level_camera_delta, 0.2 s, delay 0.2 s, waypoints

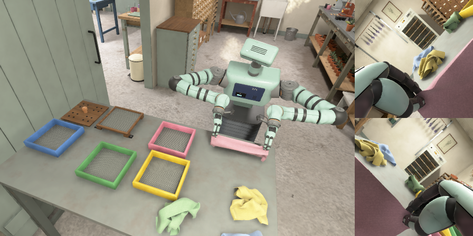R 238 765 807, -14 91 -39, -26 -41 -87, 0, tips 13 35 102, 18 46 105, 4 46 104. L 485 765 723, -13 91 -39, 33 41 85, 0, tips 14 -35 103, 18 -47 104, 4 -47 104. Base. Camera 858, 3 63 77, 100 -4 0

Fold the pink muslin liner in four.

R505518515507500497500t501507497i499493497m500499499 L503518509508500498500t500492497i500506497m499501499 B500501500
